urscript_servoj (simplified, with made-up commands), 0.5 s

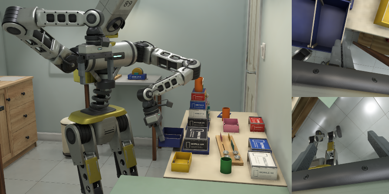R joints -19 125 36 112 -55 88 -142, 362 -293 375, 0 0 -100, 0 -100 0, 110. L joints 77 16 -109 112 55 -89 137, 356 50 62, 29 19 -94, 56 -83 1, 1. Torso joints 460. Base. Camera 1339 -1016 577, -69 69 -22, 71 71 -2
right: servoj([-0.3335, 2.1881, 0.6282, 1.9504, -0.9551, 1.5421, -2.4734])
right: rq_move(0)
left: servoj([1.3392, 0.2785, -1.9009, 1.9594, 0.9559, -1.5523, 2.3975])
left: rq_move(253)
set_torso([0.460])
set_base([0.000, 0.000, 0.0000])

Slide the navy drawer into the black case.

left: servoj([1.3350, 0.2937, -1.8913, 1.9077, 0.9697, -1.5364, 2.3693])
left: rq_move(255)
set_base([0.000, 0.000, 0.0002])
